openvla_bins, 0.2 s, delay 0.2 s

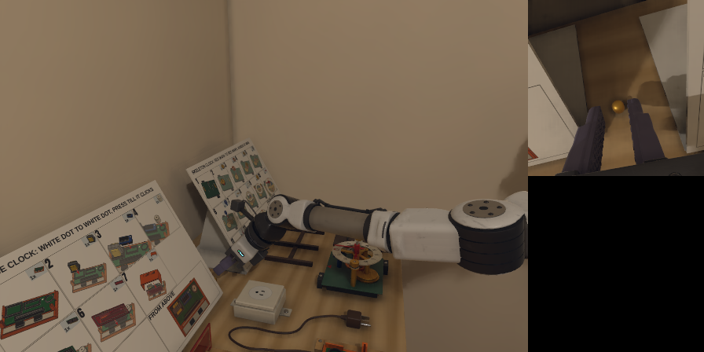R -98 213 866, -65 62 44, 35 -27 89, 23. Base. Camera 1305, -2 -96 -29

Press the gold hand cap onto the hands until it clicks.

124 136 132 127 128 127 54 128 128 128
